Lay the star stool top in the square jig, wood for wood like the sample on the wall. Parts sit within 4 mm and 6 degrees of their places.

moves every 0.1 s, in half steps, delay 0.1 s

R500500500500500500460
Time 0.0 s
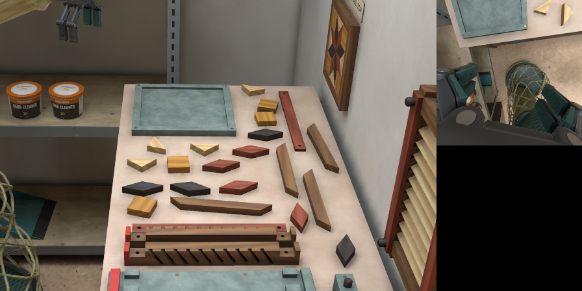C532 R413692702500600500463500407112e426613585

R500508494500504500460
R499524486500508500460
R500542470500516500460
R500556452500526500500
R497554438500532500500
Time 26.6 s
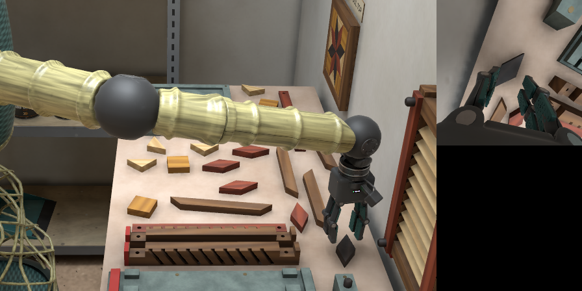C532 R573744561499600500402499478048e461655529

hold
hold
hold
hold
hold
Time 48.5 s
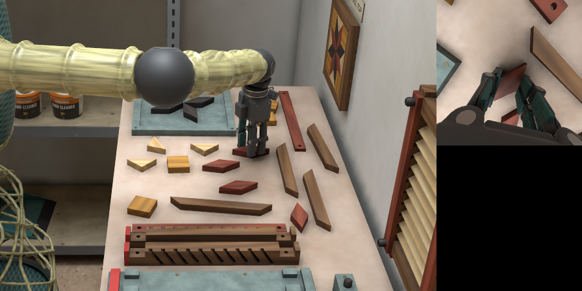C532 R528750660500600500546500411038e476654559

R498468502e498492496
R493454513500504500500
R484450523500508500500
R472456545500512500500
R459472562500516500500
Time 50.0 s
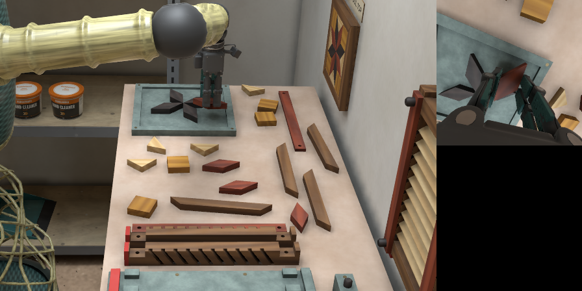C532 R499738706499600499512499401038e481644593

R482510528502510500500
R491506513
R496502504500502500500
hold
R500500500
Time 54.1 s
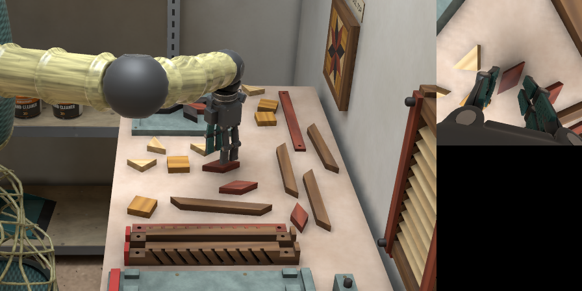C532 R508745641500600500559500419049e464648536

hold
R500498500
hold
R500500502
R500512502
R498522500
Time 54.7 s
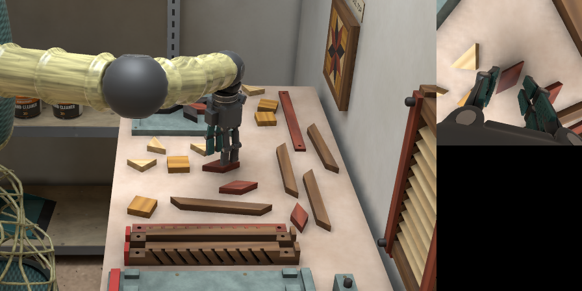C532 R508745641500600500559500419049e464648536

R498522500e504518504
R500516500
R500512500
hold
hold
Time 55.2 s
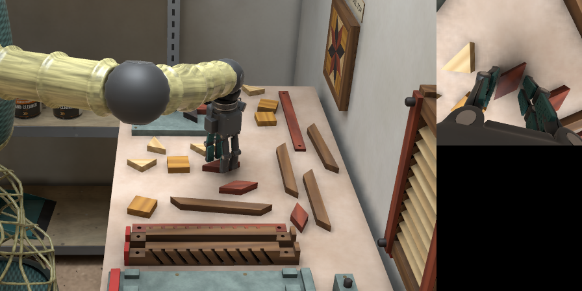C532 R508750641500600500559500419049e465651536

R500500502500500500486
hold
hold
hold
hold
R498498500500500500496
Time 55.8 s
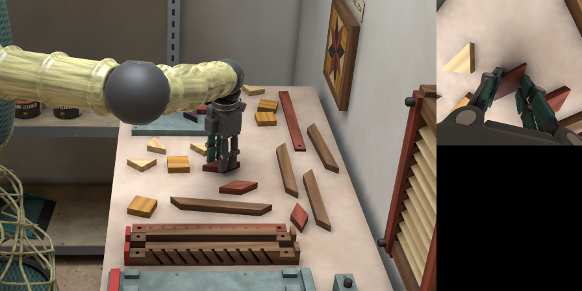C532 R508750641500600500559500419038e465652536

hold
hold
hold
R500486500
R498468502
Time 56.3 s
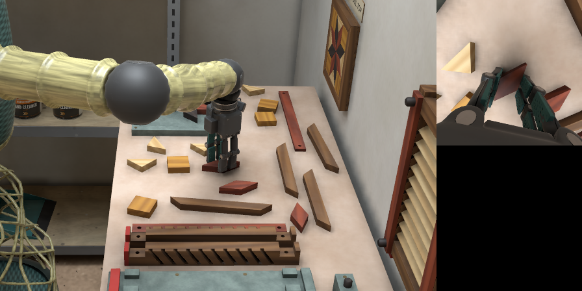C532 R508749641500600500559500419038e465651536

R493454513500504500500
R486450527500508500500
R476458550498512500500
R464474571498516500500
R457486586500518500500
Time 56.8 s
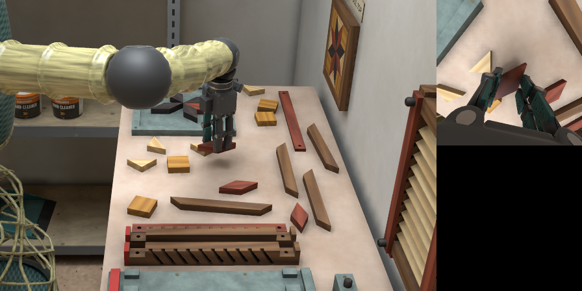C532 R503738651500600499551499414038e467644543

R454494594502518502500e532498572
R452500596500516502500e532500576
R452502594500516500500e529494580
R452500596502518500500e525492584
R452498596502518500500e523494586
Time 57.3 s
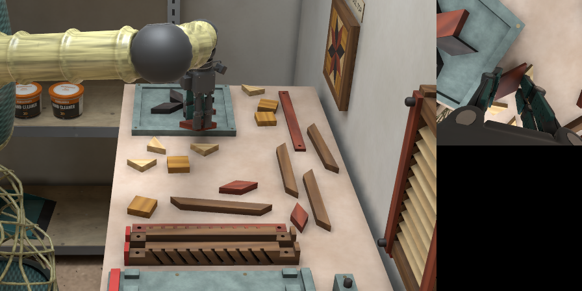C532 R490738678500600499536499407038e475642565

R452498594500518500500e521496589
R452500594500518500500
R452502594500518500500
R452500594502516500500
R453498592502516500500
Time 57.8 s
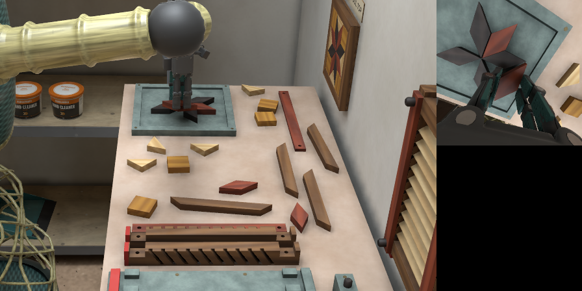C532 R477737704500600499519499402038e480641591

R455500586500518502500
R464506571500516500500
R474510552502512500500
R485510531502508500500
R493506515502506500500
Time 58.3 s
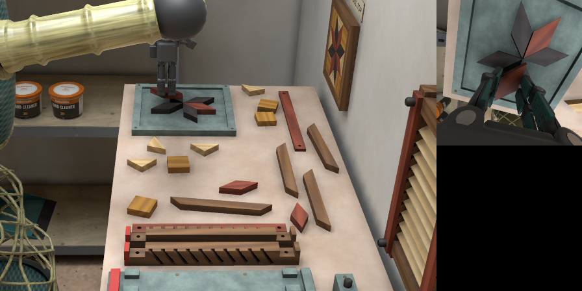C532 R468739721499600499506499400038e480641609

R497502506
hold
hold
hold
R500510498500500498500
R500520498500502496500
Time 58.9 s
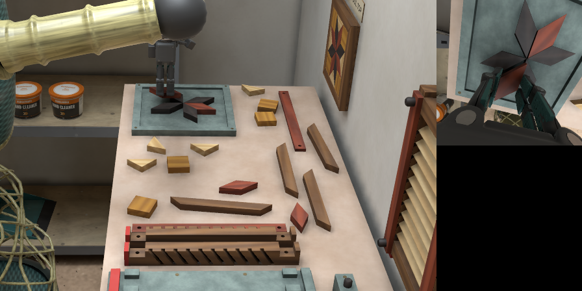C532 R468740722500600500505500400038e480642610

R502522500
R504518500
R506514498
R506510498
hold
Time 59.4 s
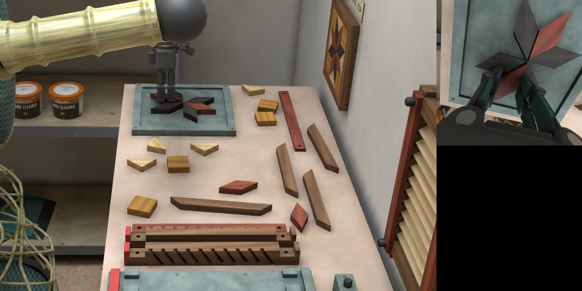C532 R469745722501600500504500400038e481643611

R500502500
R500502500
R500502500500500500517
R500500500
hold
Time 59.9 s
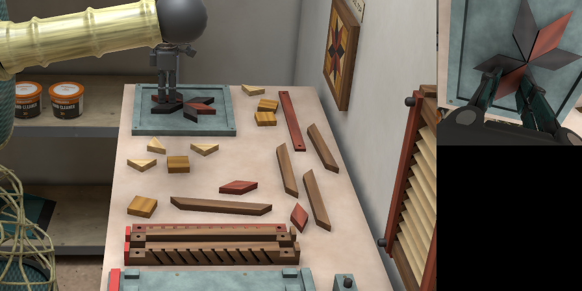C532 R469746722501600500504500400044e481644611

hold
hold
hold
R505486488500498500494
R512472473500494500500
R522474452500490500500
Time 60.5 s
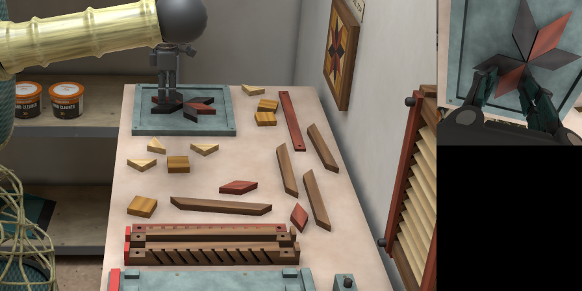C532 R470744720501600500505500400049e481642607

R533486433500486500500e500498428
R541496416500484500500e499504410
R546500406500484502500e494502404
R546498402498484502500e490500404
R546498402498484500500e488506403
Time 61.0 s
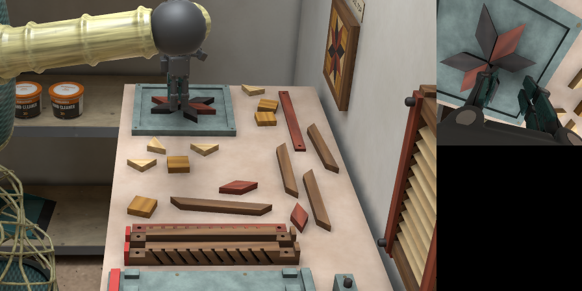C532 R479741701501600500518500402049e480642588

R546500404500484500500e484506405
R546502402500486500500e478502407
R548500402498486500500e475502412
R546498404498484500500e473506416
R546498404498484500500
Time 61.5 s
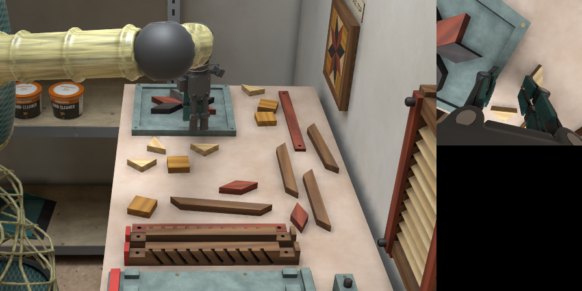C532 R493741671500600500534500406049e473644556

R546500404498486498500
R546500404500486498500
R546500404500484500500
R548498404498484500500
R548500404498484500500e464514435
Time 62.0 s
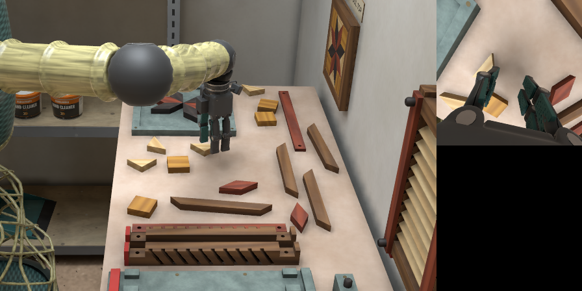C532 R504741646500600500546500411049e465645539

R545504408498484500500
R541508412498486500500
R534510429500488500500
R526514448500488498500
R515512469498492498500
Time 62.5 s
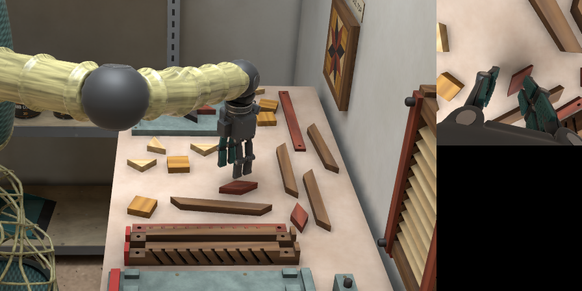C532 R517743620500600500559500419049e455649522

R507506485498496500500
hold
R500500500
hold
hold
hold
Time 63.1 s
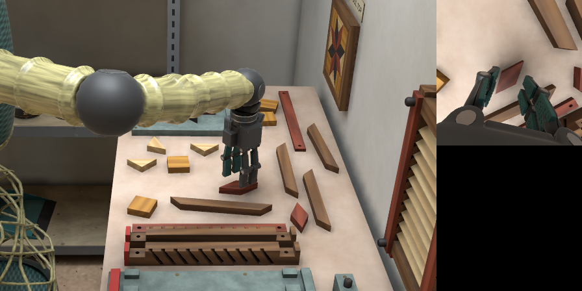C532 R518745616500600499562500421049e455650522

hold
R500498502
hold
R498498502
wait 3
R500512502
R500524502
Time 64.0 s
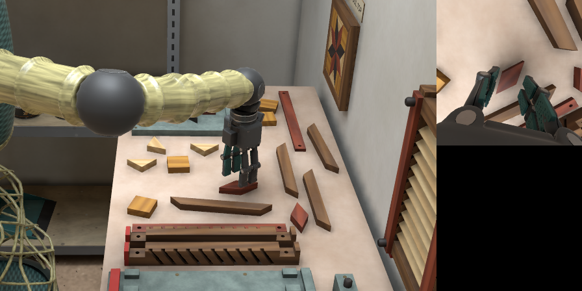C532 R518745617500600499562500421049e455650522

R500526502
R498518502
R498512500
R498506500
hold
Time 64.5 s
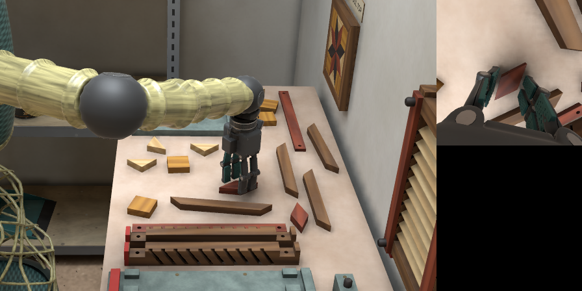C532 R518750617500600499562500421049e456651523

hold
R500500502500500500486
hold
hold
hold
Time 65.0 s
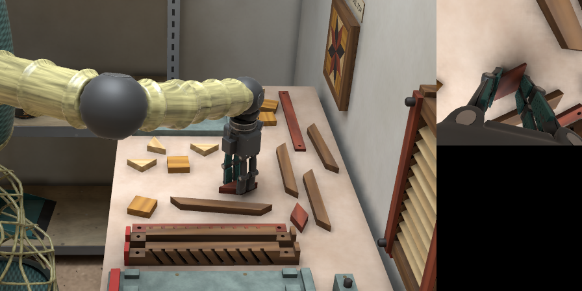C532 R518750617500600499562500421038e456652523

hold
R500498500500500500496
hold
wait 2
R498486502
R498468502
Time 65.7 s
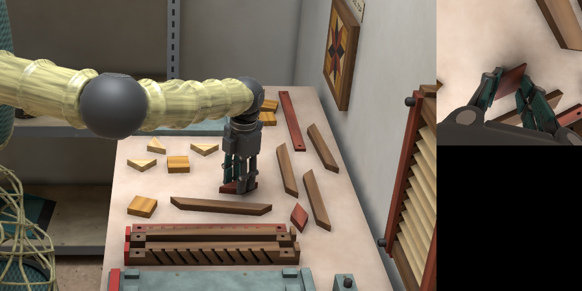C532 R518750617500600499562500421038e456651523

R497454508500508500500
R493450517500516500500e498482502
R486458529500524500500e503486508
R481472540500532500500
R476486548500536502500
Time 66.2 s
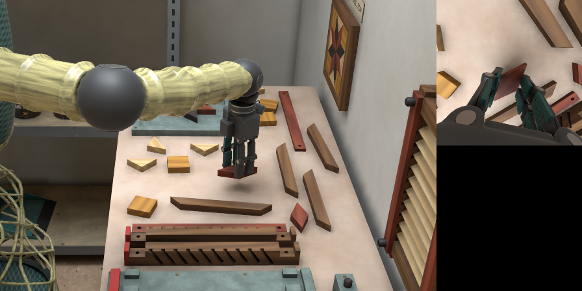C532 R516739622500600500549500413038e456646524

R474494552500536502500
R474500552500538500500
R472500552500536500500
R472500552500536500500
R474498554500536500500
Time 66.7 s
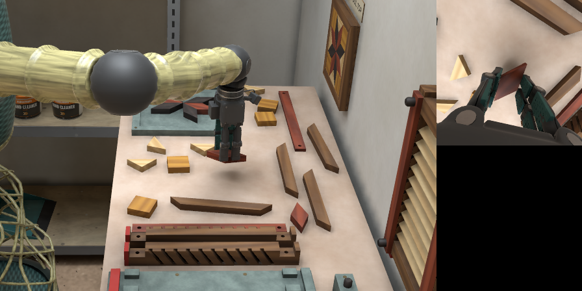C532 R510738634500600499519499402038e460644531

R474498552500536500500
R472500552500536500500e519498533
R472500552502536502500
R474500552502536502500
R474498554500536500500
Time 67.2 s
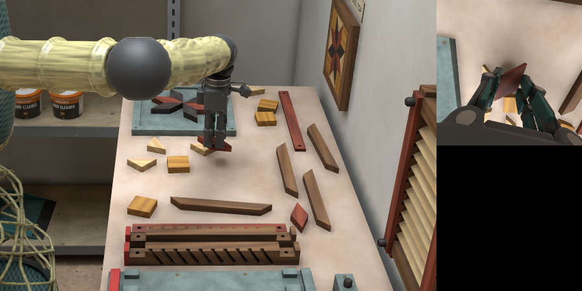C532 R502738650499600500481500402038e467641544

R472498554500536500500
R472500554500536500500
R472500552500538500500
R474500552500538500500
R474500552500536500500
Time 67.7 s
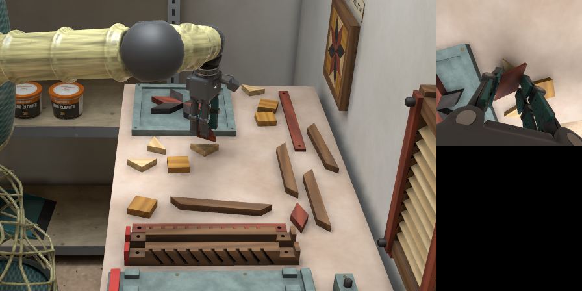C532 R495738665499600499447499415038e472638557

R472500552500536500500
R472498552502536500500
R474498552502536500500
R472500552500536502500e512498547
R472500552500536502500e512500549
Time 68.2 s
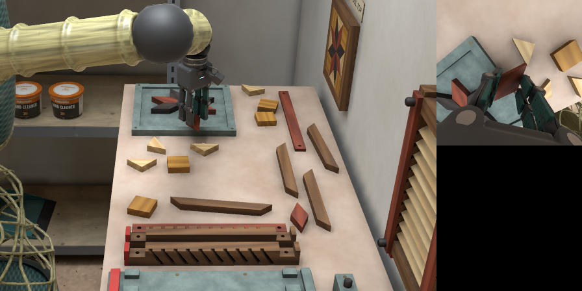C532 R488737680499600500421499438038e475635571

R474500552500536500500e510496549
R474500552500536500500
R472500554500536500500
R474498552500536500500
R476500546500536500500
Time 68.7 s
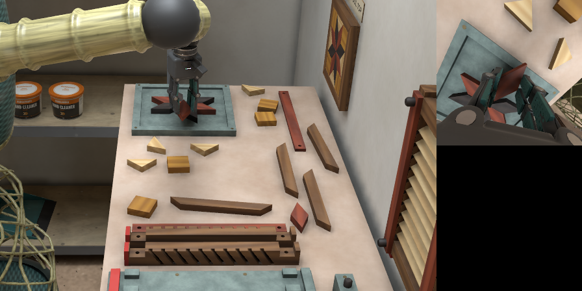C532 R481738694499600500406499466038e477634583

R481506538500532500500
R486510529502528500500
R492510519502520500500
R495506508500510500500
R498502502
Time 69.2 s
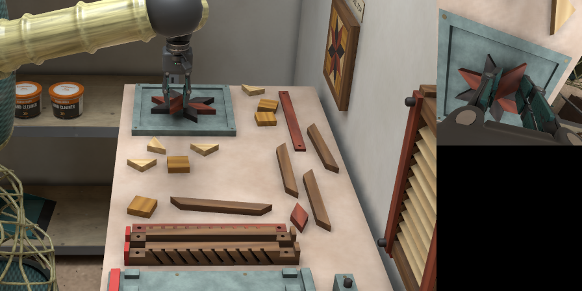C532 R476739703499600500400499494038e478633593

hold
R500500500
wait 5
R500500498
hold
hold
hold
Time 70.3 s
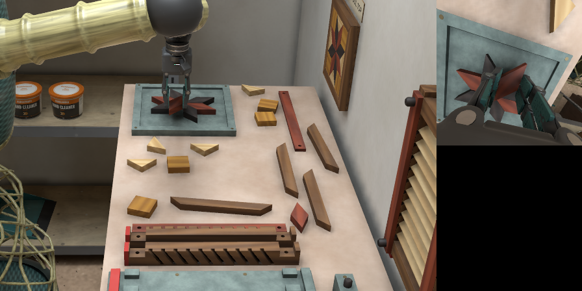C532 R476740703499600500400499495038e478633593

R500510502500500498500
R500520502
R500522504
R500516506
R501512508
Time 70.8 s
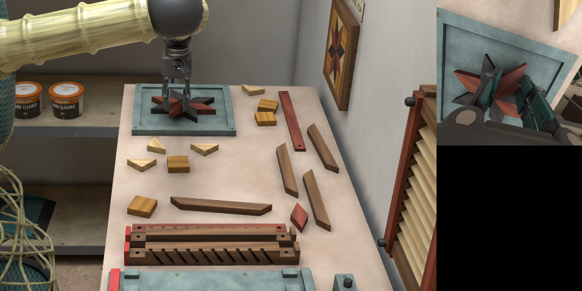C532 R476744704500600500400500495038e479635595

R503508508
R502506506
hold
hold
R500500502502502500517
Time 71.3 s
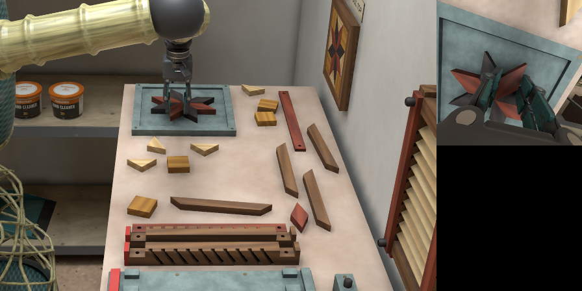C532 R477745705500600500400500495038e479636596

hold
R500500500500500500500
hold
hold
hold
R499486488500500500511
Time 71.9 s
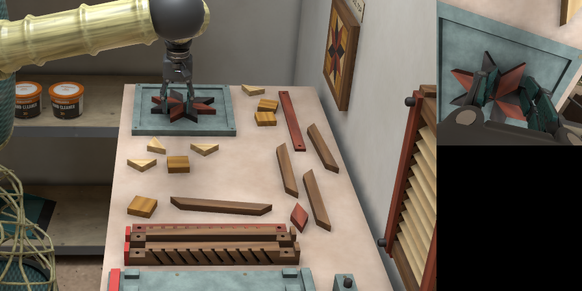C532 R477746705500600501400500495055e479636596

R500472472
R502476450500498500500
R504488427500496500500
R507496411
R508498401498498500500
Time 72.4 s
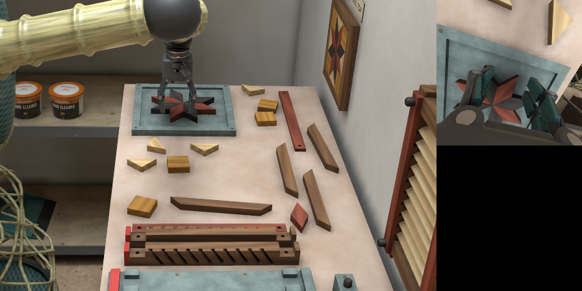C532 R477741695500600501400500494066e477633585

R506498399498498500500e478498402
R504500399498498500500e476506400
R505500397498496500500e470504400
R508500399
R506504403498498500500
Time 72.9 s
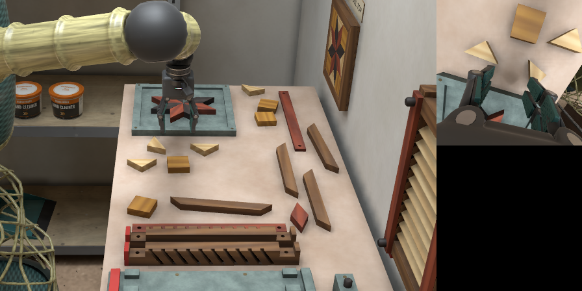C532 R479741663500600500400500491066e468632552

R504510409498496500500
R504514425
R503514444
R503512466
R501508484
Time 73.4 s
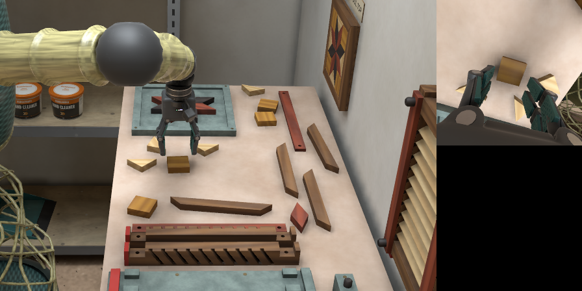C532 R480744642500600500401500489066e460635535

hold
R500502500500498500500
hold
hold
R500510500
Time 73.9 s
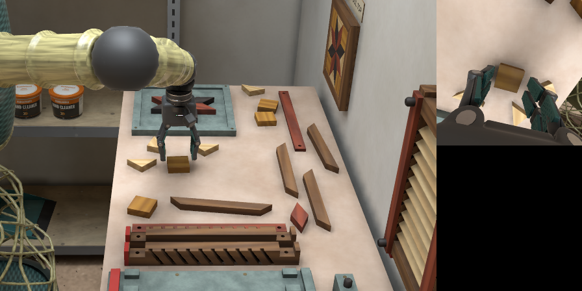C532 R480745641500600500401500488066e460635535

R500522500
R500522502
R502516502
R500510500
R498506500
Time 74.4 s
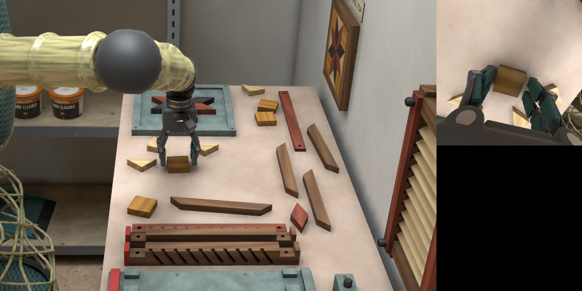C532 R481749641500600500401500488066e461637536

hold
hold
R500500502500500500485
hold
hold
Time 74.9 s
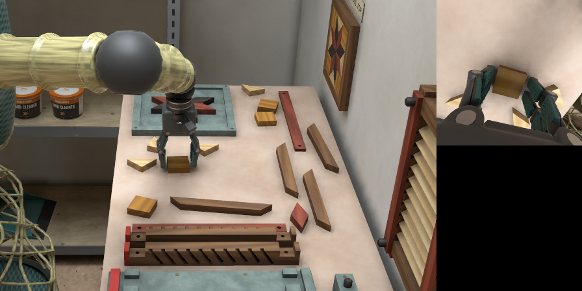C532 R480750641500600500401500488058e462637536

hold
hold
R500498500
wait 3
R500486500
R498470502
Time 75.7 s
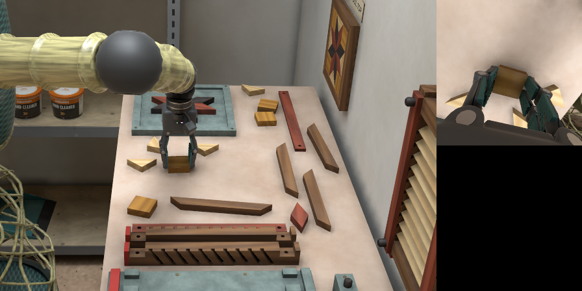C532 R481750641500600500401500488054e461637536

R495454512e494482500
R492448527e501480514
R486458549500502500500
R482474568
R477488582498504502500
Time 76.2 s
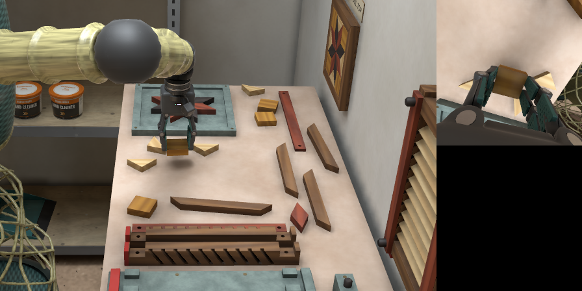C532 R479739647500600500401500489054e462632539

R475496590
R476502592500502500500
R474500593502502500500e531502584
R474498593502502500500
R475500590502504500500
